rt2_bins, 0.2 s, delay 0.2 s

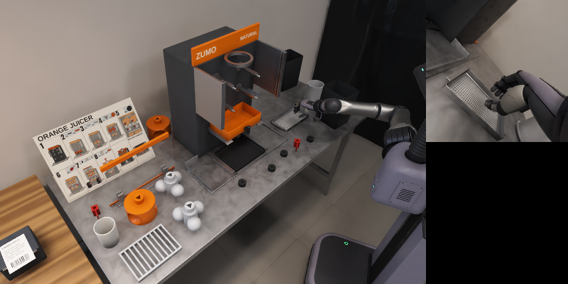R 484 -412 805, 34 -15 -93, 85 -38 37, 18, tips 13 24 104, 18 54 105, 3 55 105, -11 55 102. Base. Camera 371 926 1775, 30 -67 -68, -92 -40 0

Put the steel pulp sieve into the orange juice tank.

0 128 128 115 128 128 128 197 128 128 128 128 128 128 128 128 128 128 128 128 128 128 128
